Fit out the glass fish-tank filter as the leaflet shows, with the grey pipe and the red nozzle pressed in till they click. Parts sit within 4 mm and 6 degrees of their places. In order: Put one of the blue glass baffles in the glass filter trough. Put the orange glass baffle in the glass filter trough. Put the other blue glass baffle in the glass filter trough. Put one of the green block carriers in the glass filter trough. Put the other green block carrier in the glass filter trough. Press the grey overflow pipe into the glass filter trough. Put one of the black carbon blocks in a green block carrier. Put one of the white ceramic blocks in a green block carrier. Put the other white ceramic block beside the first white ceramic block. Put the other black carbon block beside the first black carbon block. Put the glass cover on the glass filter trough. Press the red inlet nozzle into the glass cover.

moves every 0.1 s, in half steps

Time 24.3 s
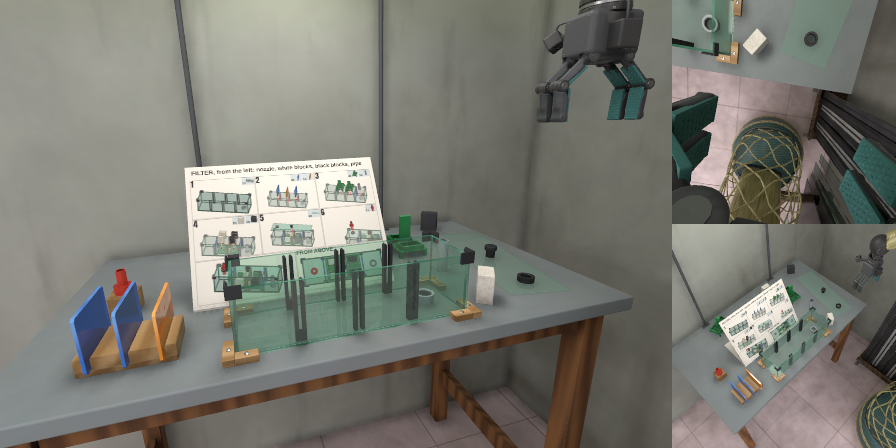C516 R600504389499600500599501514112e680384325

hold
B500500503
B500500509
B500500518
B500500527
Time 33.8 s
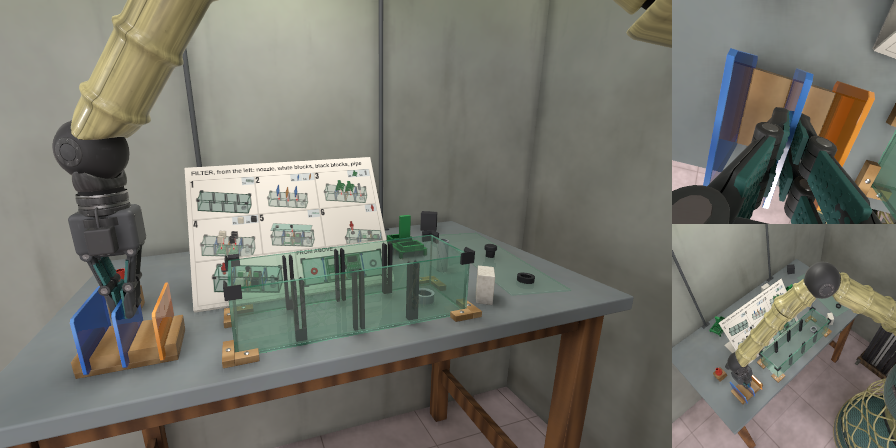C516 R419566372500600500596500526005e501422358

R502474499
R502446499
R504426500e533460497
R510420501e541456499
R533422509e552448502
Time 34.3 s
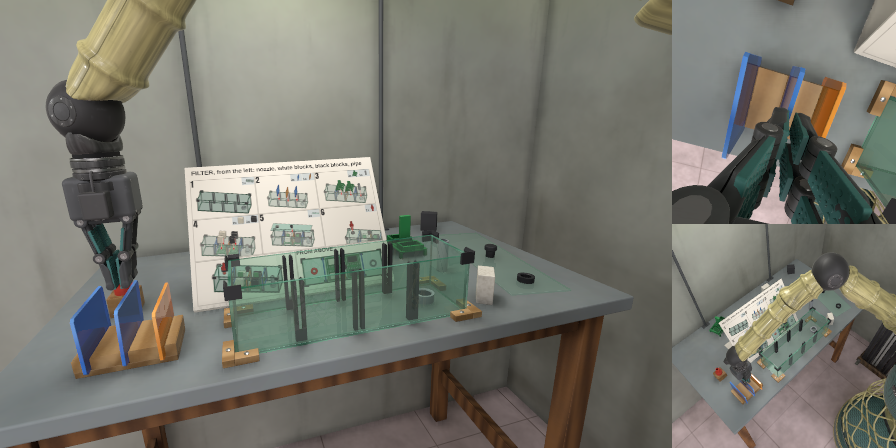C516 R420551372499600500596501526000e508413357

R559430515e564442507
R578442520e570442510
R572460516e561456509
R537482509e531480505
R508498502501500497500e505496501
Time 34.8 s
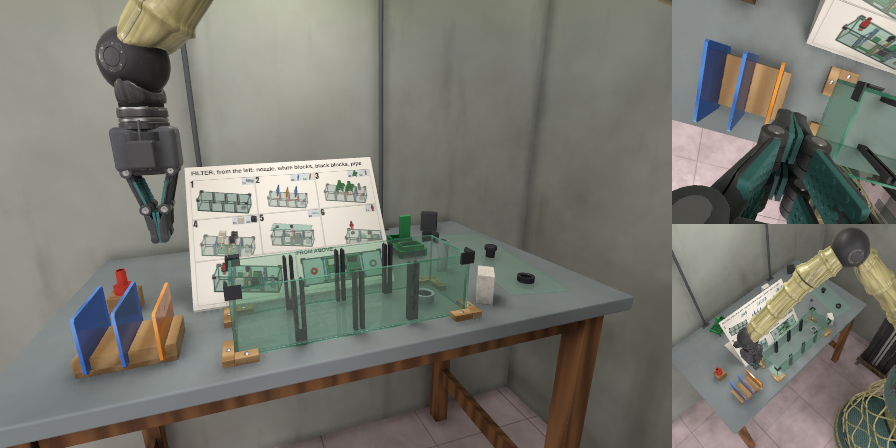C516 R436538376499600500596501527000e524400359

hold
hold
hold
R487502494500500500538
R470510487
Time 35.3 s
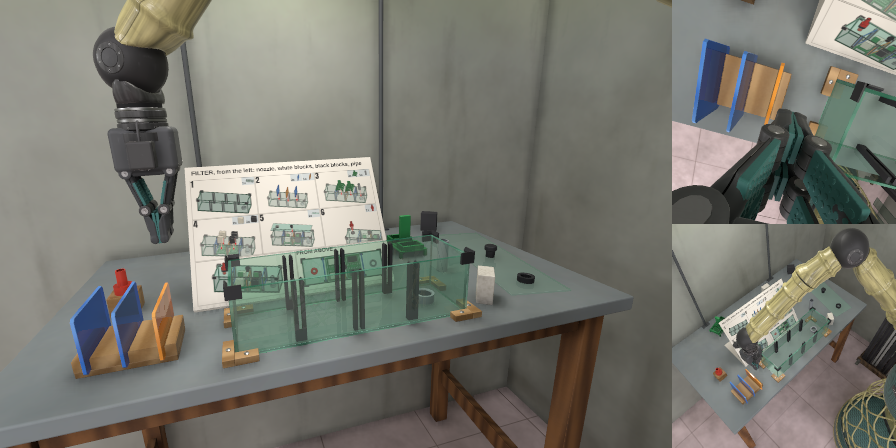C516 R435538376500600500596500527000e523401359

R457528481
R449542479
R451550480
R457548481
R471538486501502502500
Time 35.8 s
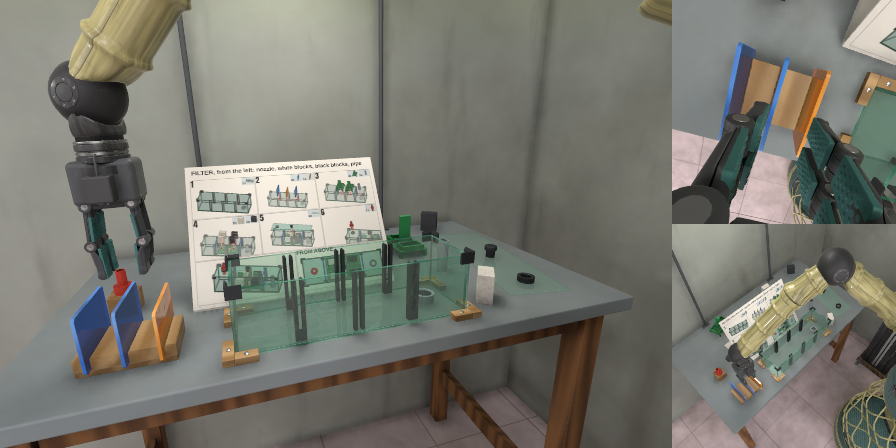C516 R422550371501600500596499527038e509411356

R484526493
R494512497
hold
hold
R500500500
hold
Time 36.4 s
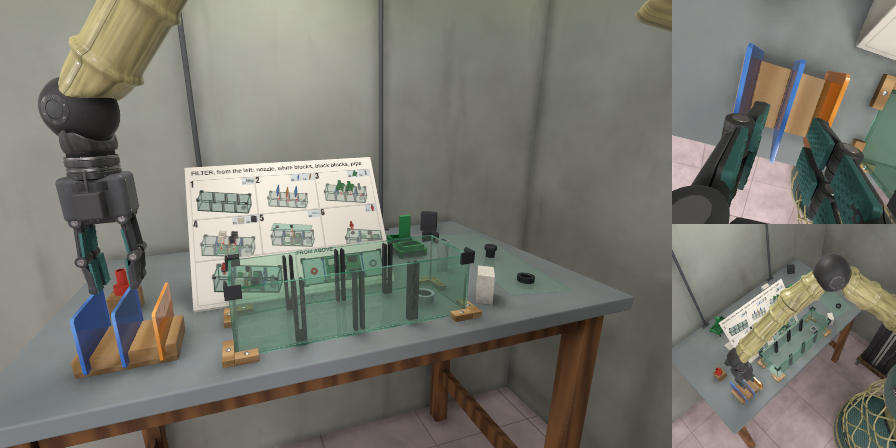C516 R420553370500600501597500526038e506414355

hold
hold
R502500499
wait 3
R499516505
R496532514
R496544514498498501500e486530524
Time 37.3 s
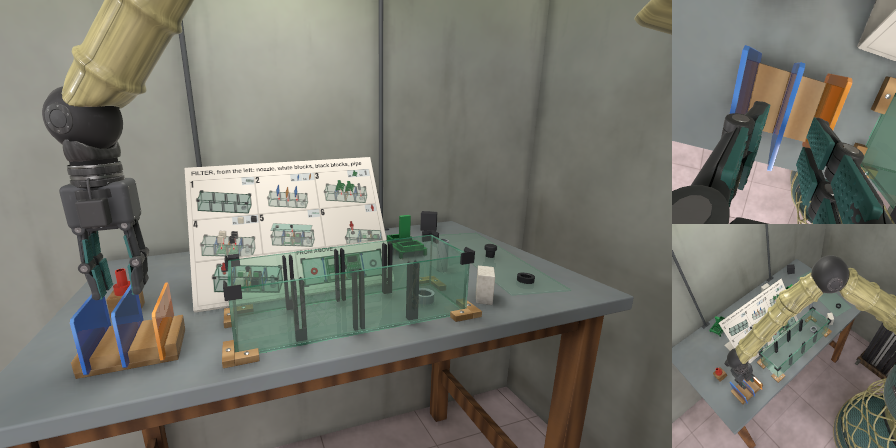C516 R419557371500600501597500526038e505416356

R498544508e487530521
R499538503500500500500e484524509
R499528498
R501516497
hold
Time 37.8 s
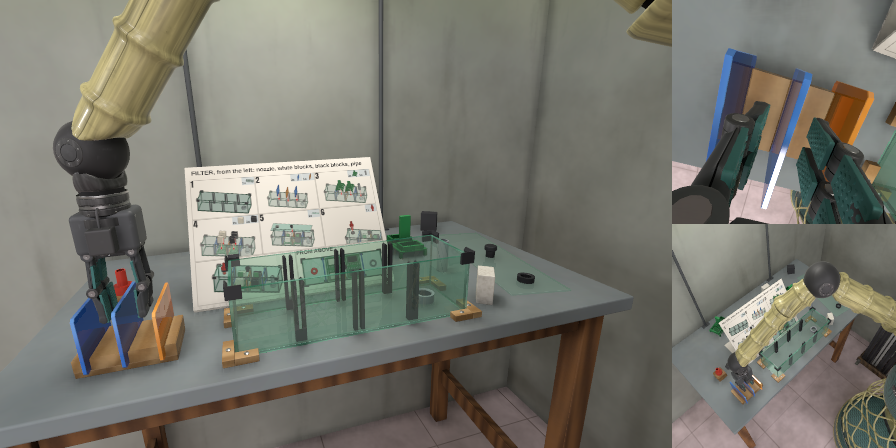C516 R419566372500600500596500526038e501422359

hold
R500498500500500500462
hold
hold
hold
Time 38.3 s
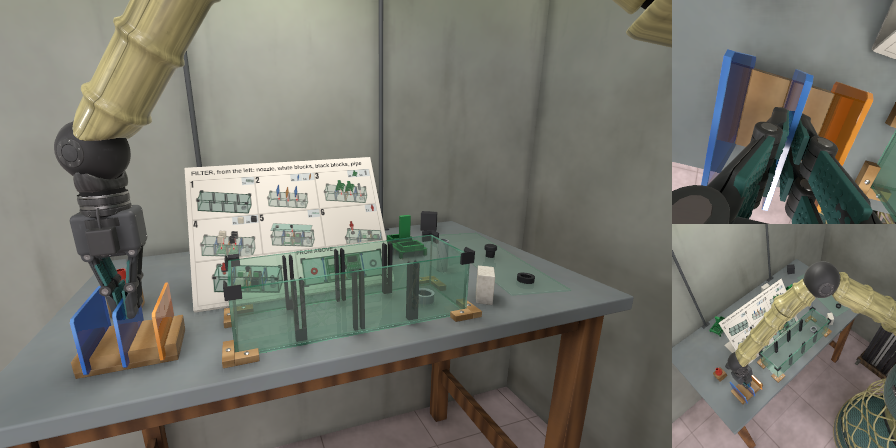C516 R419566372500600500596500526005e501422359

hold
hold
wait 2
R499474498
R500446500
R504426500
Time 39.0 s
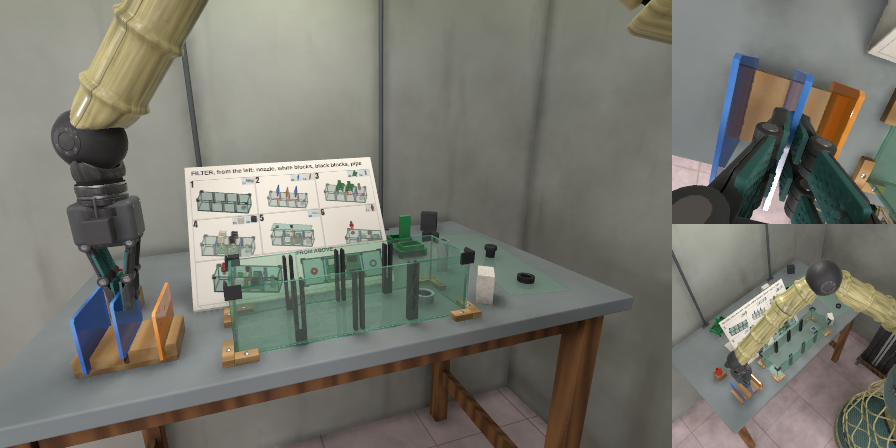C516 R419561372500600500596500526005e504419358

R513418502
R533420509
R557428516e569442511
R578442520e574444517
R586454522e575448514
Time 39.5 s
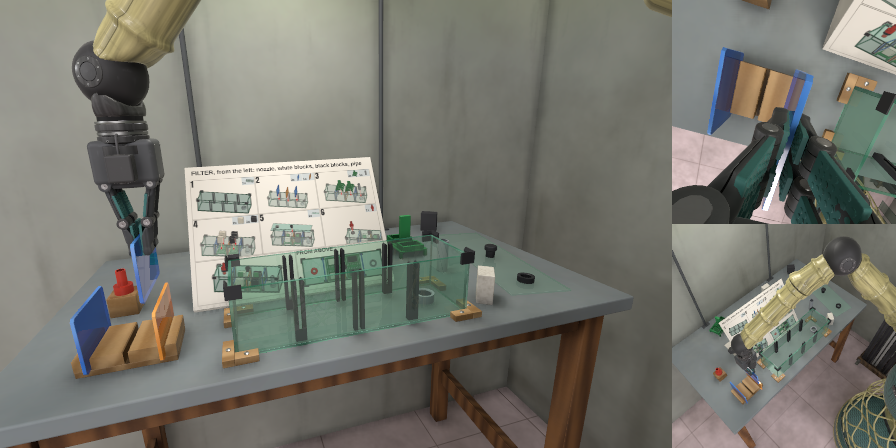C516 R431541375499600500596501526005e519404359

R592464523e575452514
R595472524e575458514
R595478524502498499500e573462515
R596482526e572466514
R597488525e571470512
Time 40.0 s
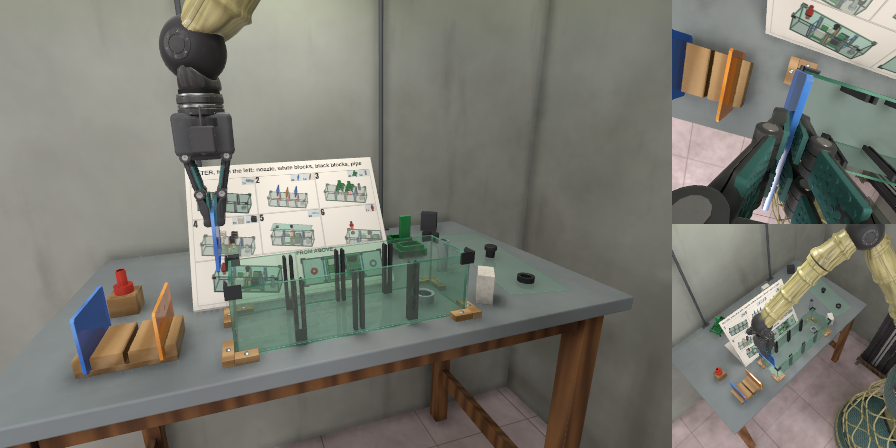C516 R454534381499600500596501527005e541392363

R596492523499500498500e570474513
R593498525e564478512
R585504523e555484512
R563512517
R537516509
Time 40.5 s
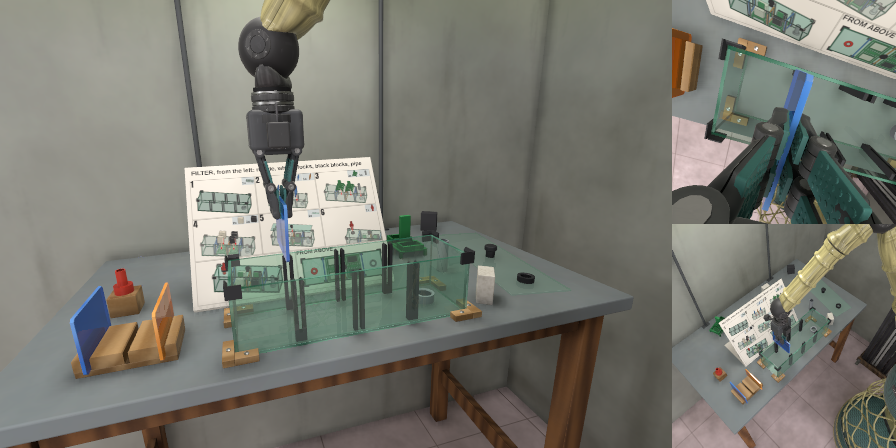C516 R480534389499600500596501527005e557387367

R517512502
hold
hold
R500514496501500497500
R499530494
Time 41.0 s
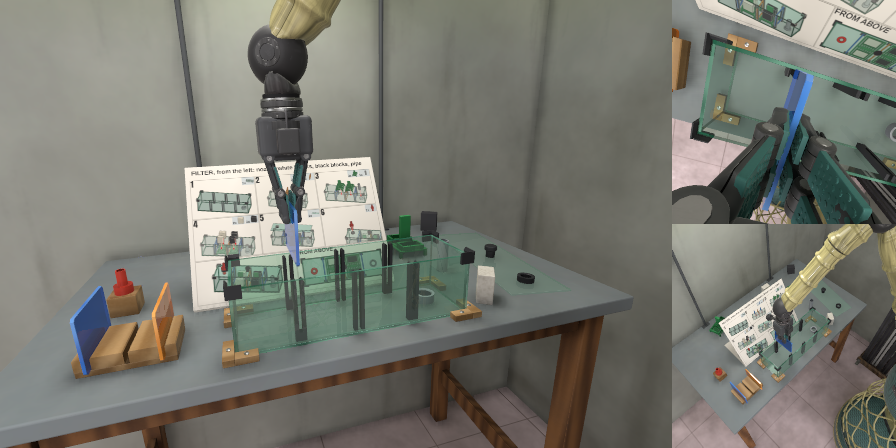C516 R482537389501600500596499527005e556387367

R497532495
R499528498
R502534499
R502546499
R502560499501500497500e455530514
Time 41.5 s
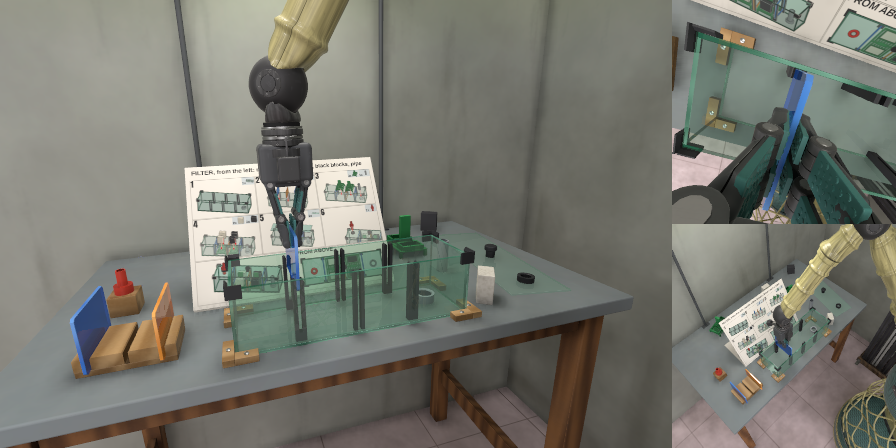C516 R482548388500600500596500527005e548391369

R502566499
R502562499
R502550499
R502536499
R502522499
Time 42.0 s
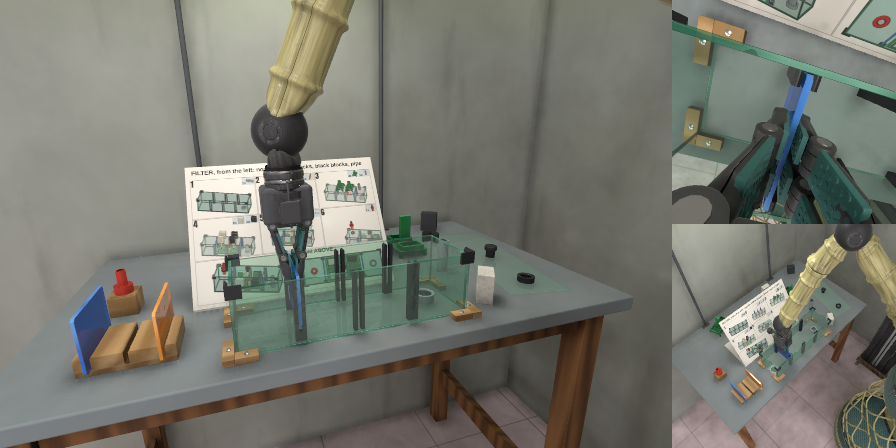C516 R482562388501600500596499527005e536399372

R502510499
hold
hold
R502504499500500500512
hold
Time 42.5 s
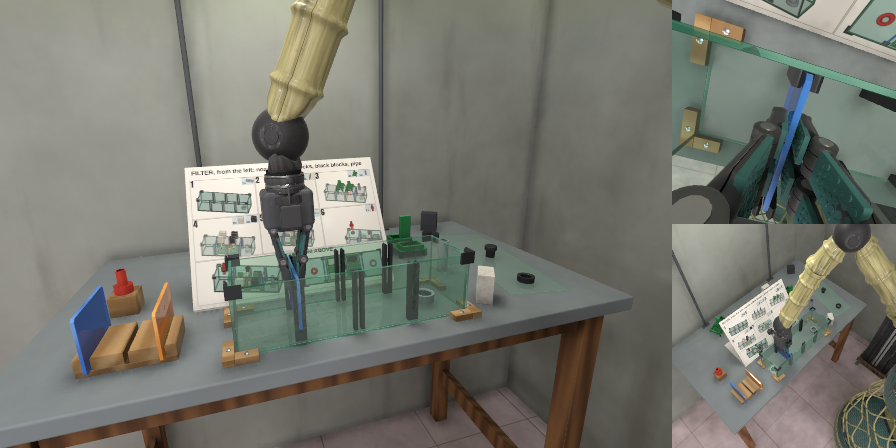C516 R482564388501600500596499527015e535400372

hold
hold
hold
hold
hold
R500476500
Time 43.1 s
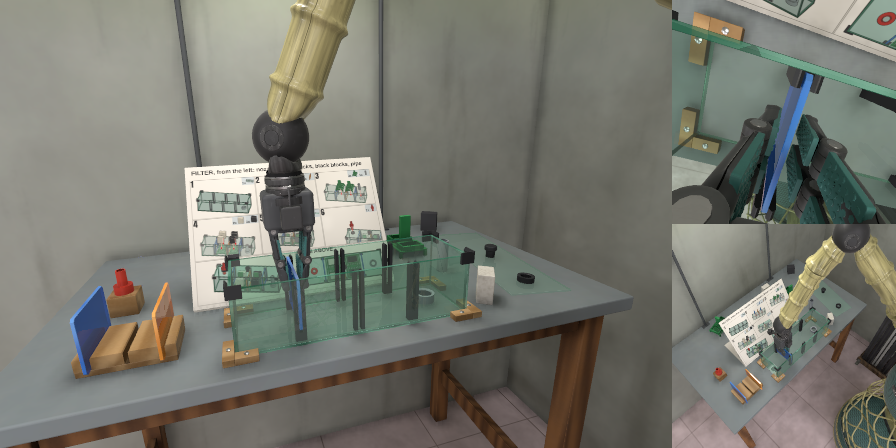C516 R482564388501600500596499527018e535400372

R500450500500500500520
R501438497
R495442496e541474490
R472456491e518486492
R445470485
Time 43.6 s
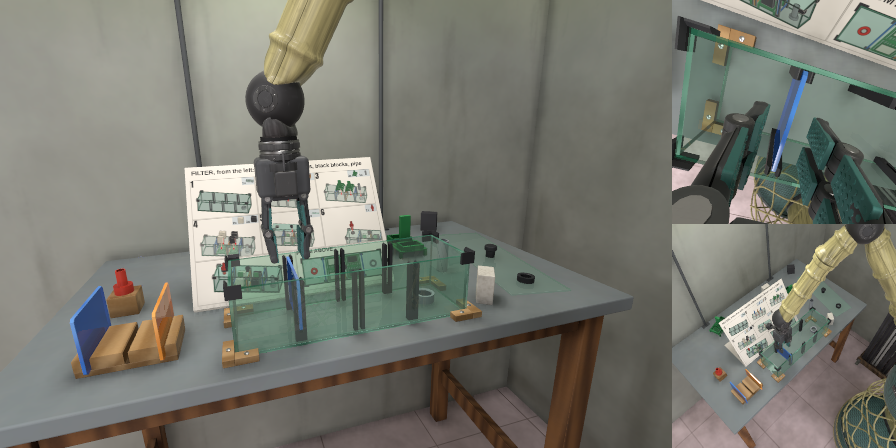C516 R480550387501600500596499527038e544393369

R423484478
R411496470
R406502469
R405506471499500503500e443530489
R407512470e442534492
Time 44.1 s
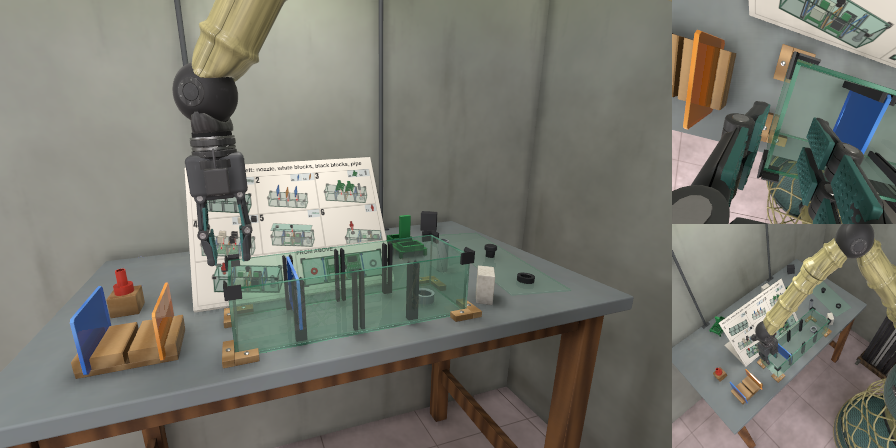C516 R455549380501600500596499527038e530399364

R408516472e439536486
R413520474e440538484
R421522474e446538487
R443524482
R466522489
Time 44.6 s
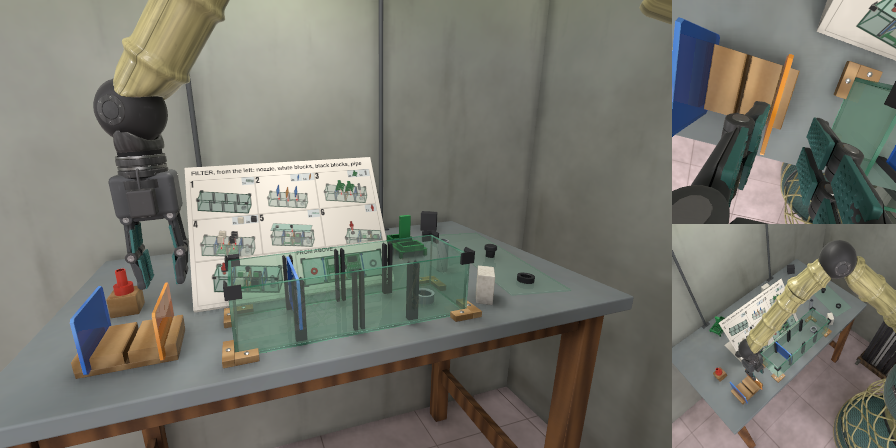C516 R434554373501600500596499527038e514409360

R486514496
hold
hold
hold
R497514506501500502500
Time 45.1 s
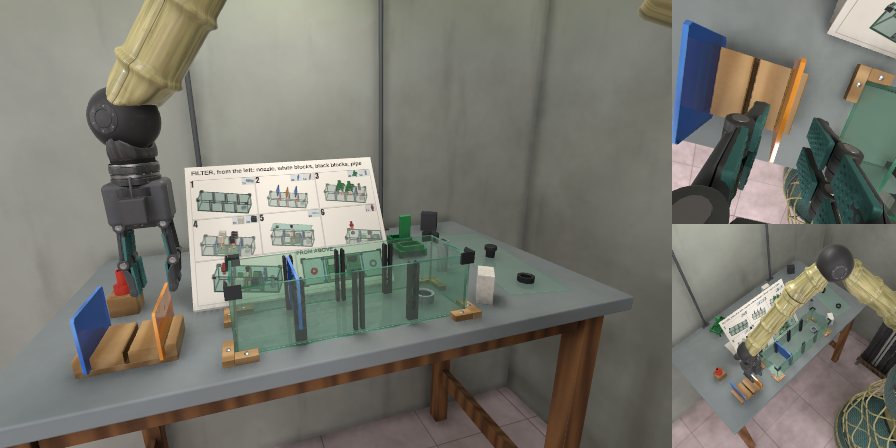C516 R432556373501600500596499527038e512411360

R495530515
R496542514
R498544508
R499538503
R500528500
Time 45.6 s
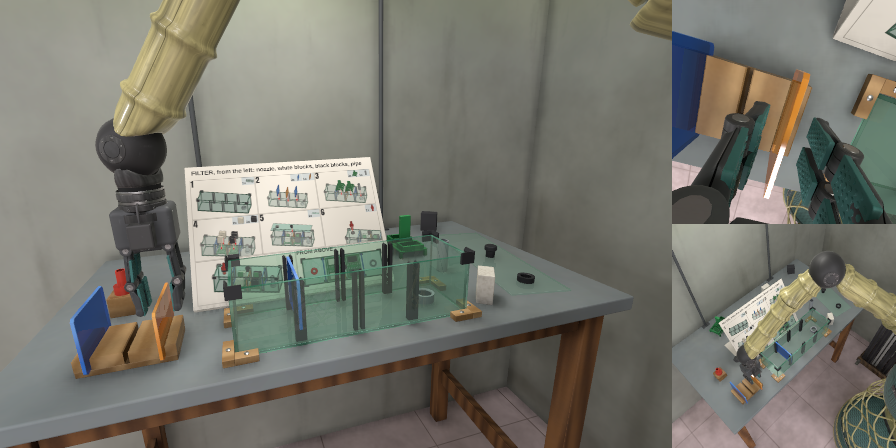C516 R431566375500600500596500527038e507417361

R500514500
hold
hold
R501498497500500500462
hold
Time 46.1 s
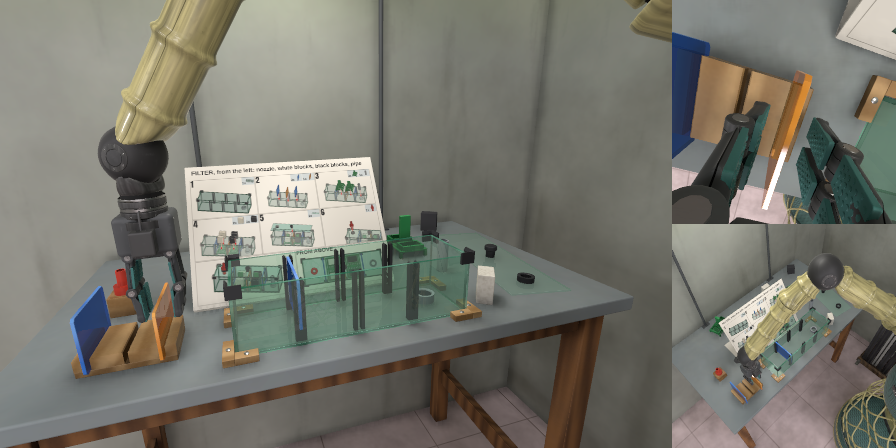C516 R431568376500600500596500527034e506418361

hold
hold
R500500500
hold
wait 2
R500474500
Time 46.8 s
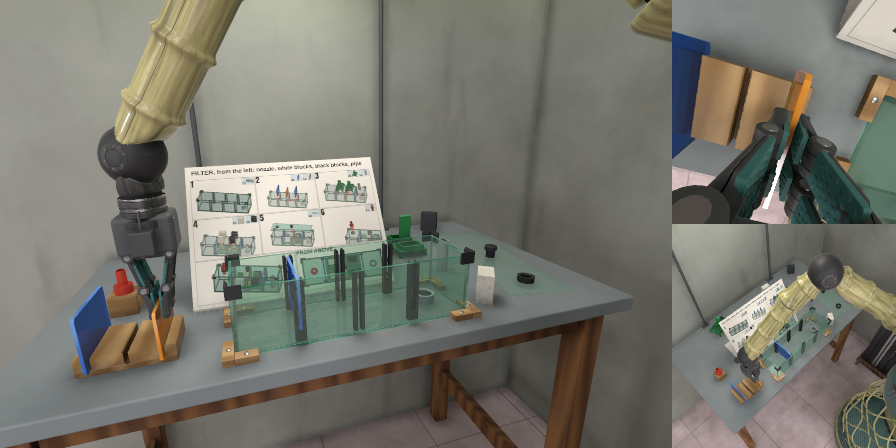C516 R431568375500600500596500527005e506418361

R503448501
R510422501e543456503
R518410503
R535412510
R556422514
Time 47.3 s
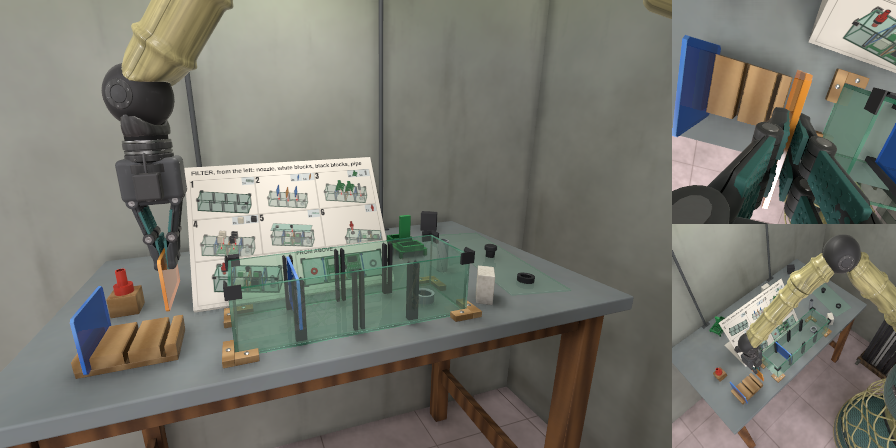C516 R437547377499600500596500527005e519405361

R573434518
R585446520
R592460523500500500500e583456517
R595470524e583464519
R597480525
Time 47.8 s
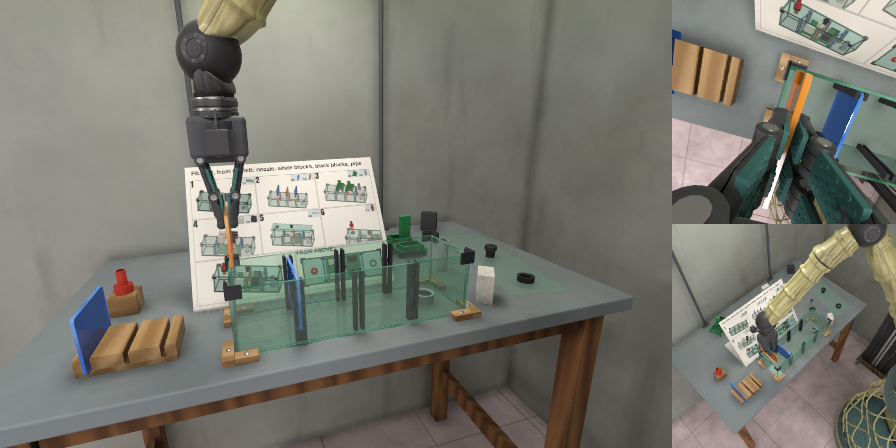C516 R461535383498600500596501527005e541392364

R597486525
R599490524
R600494526
R600500526e572484514
R599506524
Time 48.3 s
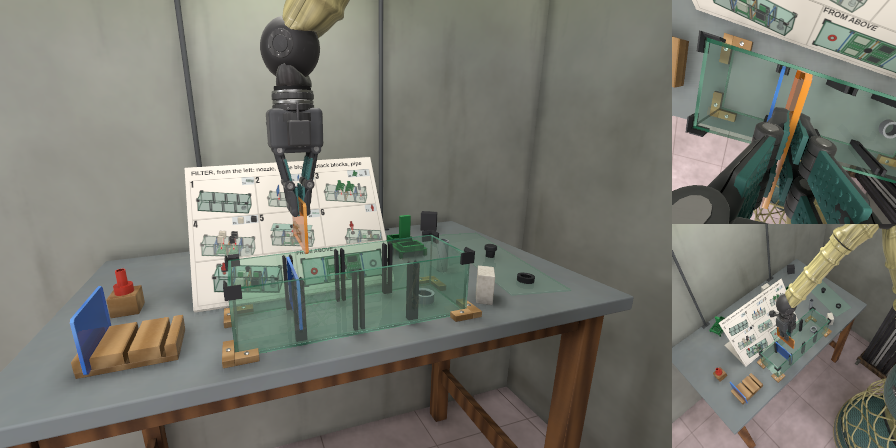C516 R486533389498600500596501527005e563385367

R594512522
R584514521
R562518515
R540518509500500500500
R519512505
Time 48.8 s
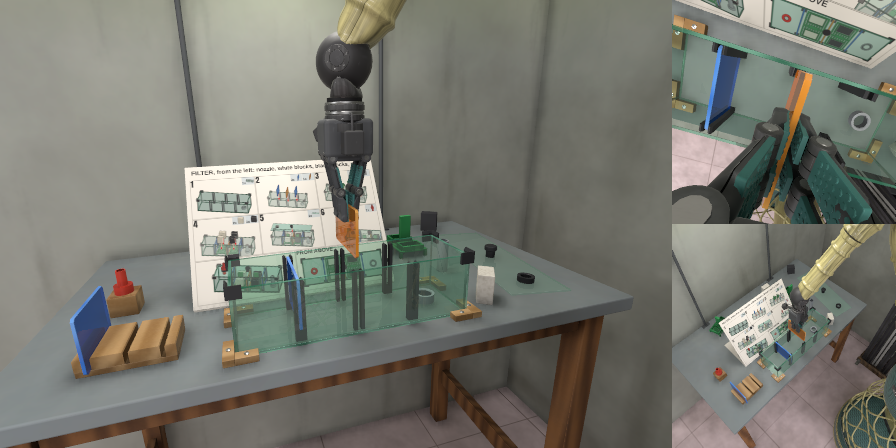C516 R506538395498600500596502527005e574384370

hold
hold
hold
hold
R496514498502500499500
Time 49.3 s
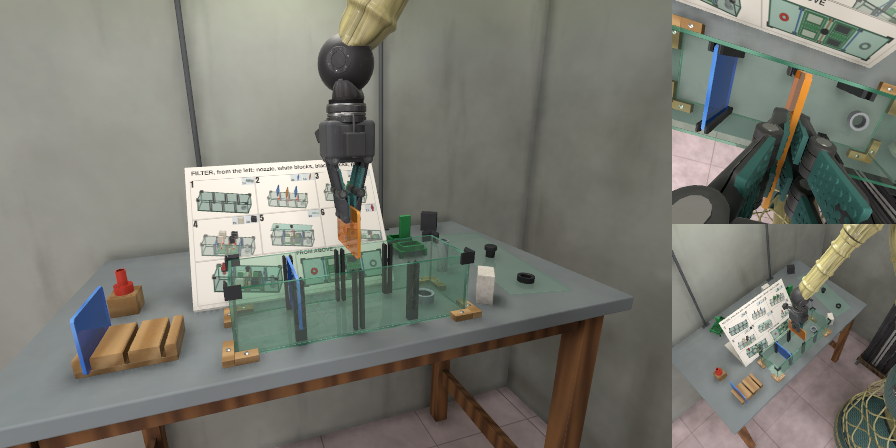C516 R506539395498600500596501527005e574384370

R495530496e467512507
R495532496
R499530498
R502542499500500500500
R500560500
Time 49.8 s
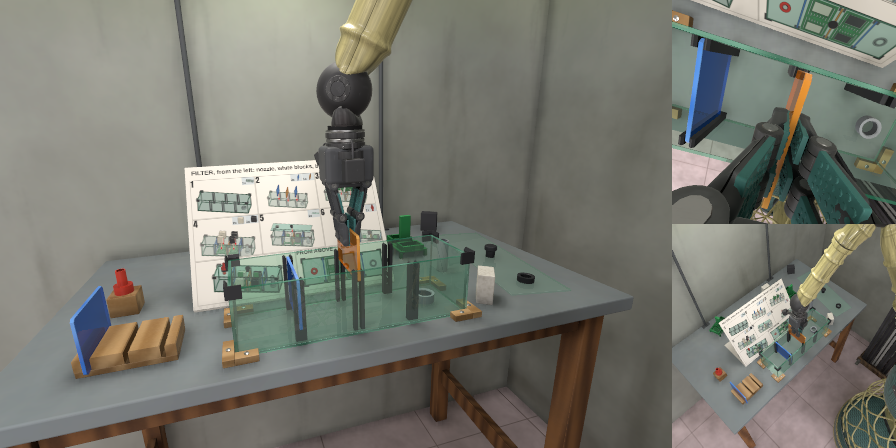C516 R506550394499600500596501527005e564388372

R498570501
R500570500
R501564497e444538523
R499556498
R499540498
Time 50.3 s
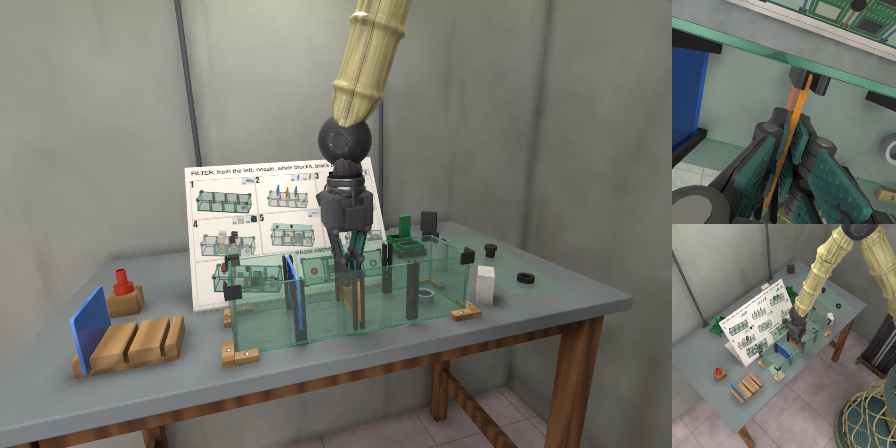C516 R506568394500600500596500527005e548397378

R499524498
R501510497
hold
R499502498
hold
R499502498500500500512
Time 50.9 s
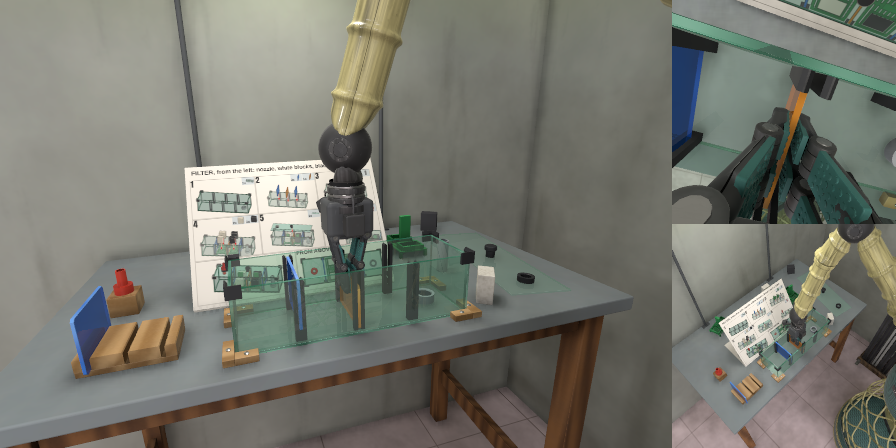C516 R506570394499600500596500527005e545399379

hold
hold
hold
hold
hold
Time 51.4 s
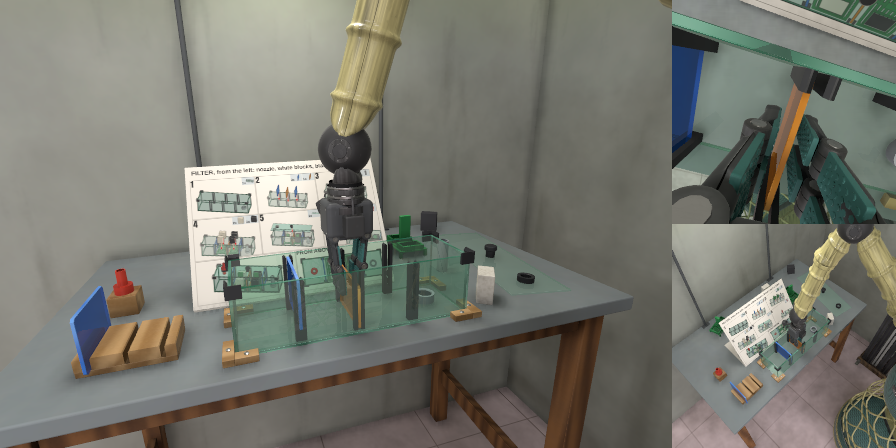C516 R506570394499600500596500527018e545400379

R500500500
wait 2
R500472500
R500442500
R502424499
R498422497500500500520
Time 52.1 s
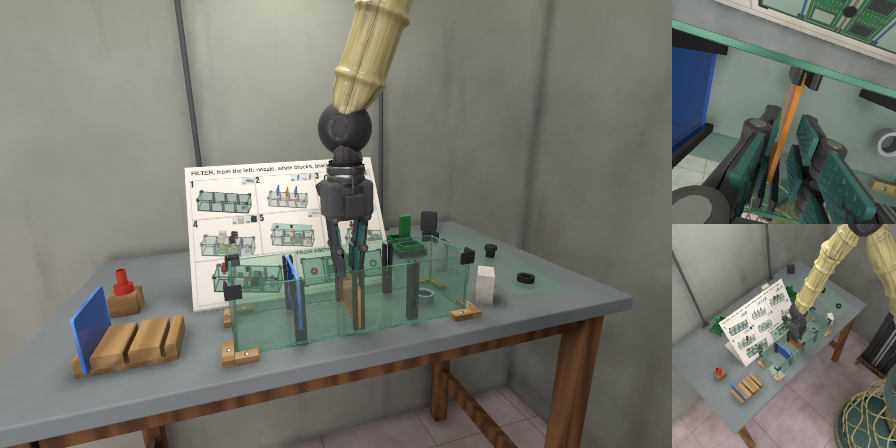C516 R506560394499600500596501527018e554393376

R485438495e549472481
R467456491e522486485
R440472484e483498487
R412482475e454506485
R397490469e439514486
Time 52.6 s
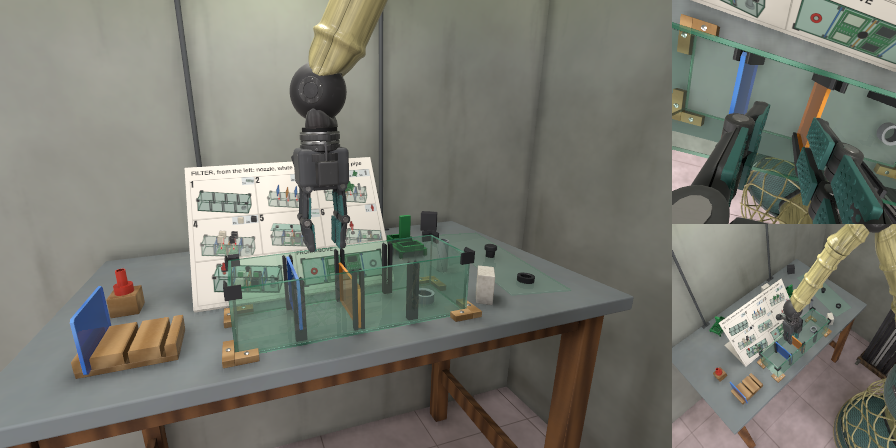C516 R493548391499600500596500527038e556389371

R396494467e436518486
R397496469e436520486
R398498471e435524487
R395500470e435526487
R395502470e434530485
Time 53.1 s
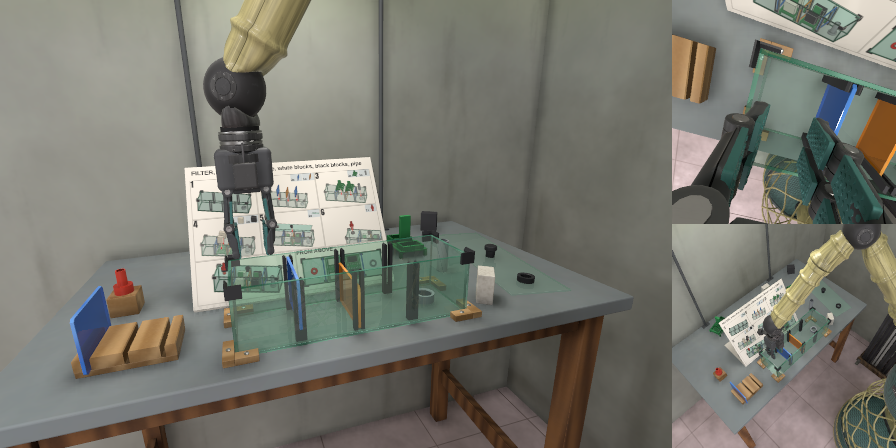C516 R467547383500600501596500527038e537395366

R397504469e435532484
R397504469
R397506469
R397508469
R398510471
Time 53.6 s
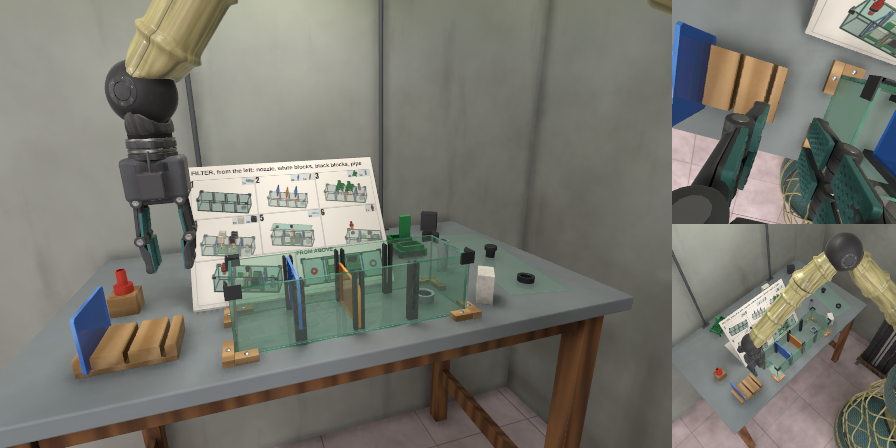C516 R435549374500600500596500527038e518405360

R399510473e438548485
R401512472
R409516474
R431518480500500500500
R455516486
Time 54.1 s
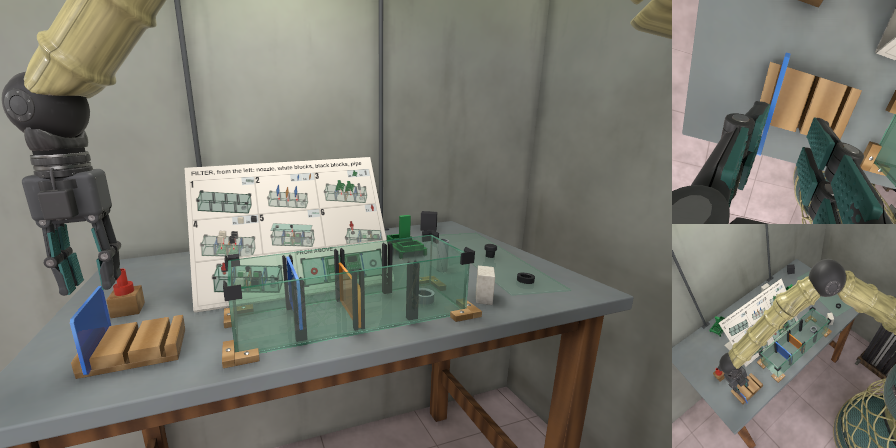C516 R410552367501600500596499527038e502419354

R481510495
hold
hold
hold
R498516508
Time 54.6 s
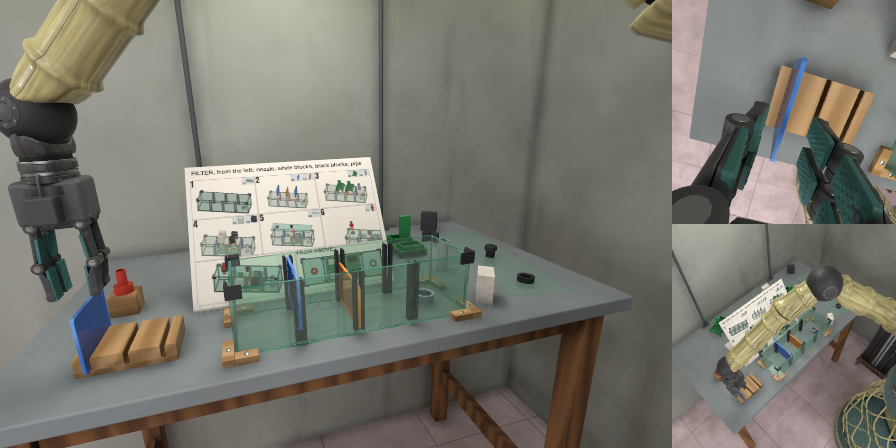C516 R407554366500600500596500527038e500420354

R496532516
R495540515
R496540509
R501536502
R502528499e494518513
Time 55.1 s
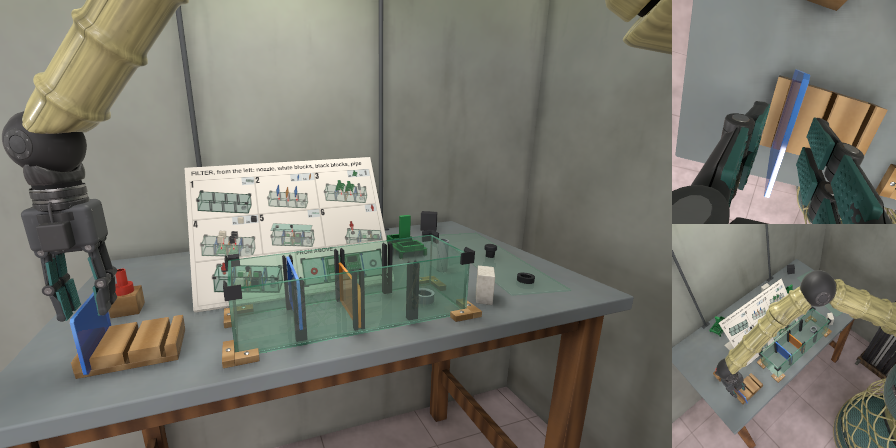C516 R407564369500600500596500527038e496427355

R500518500e497512511
Re501502502
hold
R501496497498500501462
R502498499
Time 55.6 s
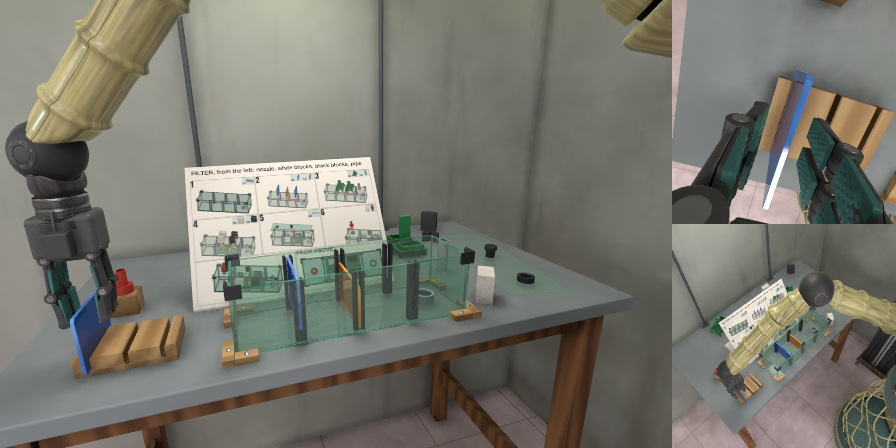C516 R407566369500600500596500527037e496429357

R501500502500500500500
hold
hold
hold
hold
hold
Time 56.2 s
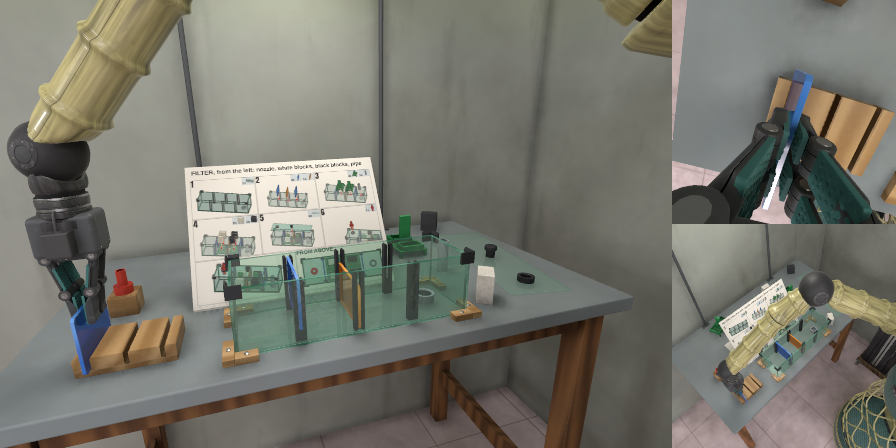C516 R407566369500600500596500527005e496429357

R500472500
R504442500
R520418502
R540412509
R565422516
